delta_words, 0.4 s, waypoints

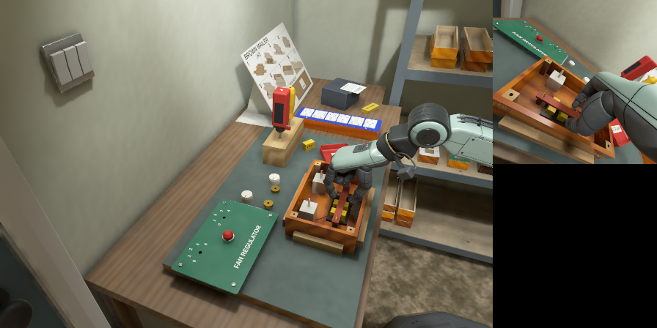R 209 579 627, -5 100 3, -88 -6 48, 15, tips 19 33 149, 20 81 150, 8 52 89, -14 49 80. Base. Camera 649, -3 60 80, 100 6 0

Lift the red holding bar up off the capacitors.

R right 0 tipaway 0 close 5t501500500i501492500m500500499r500500500 B500500500
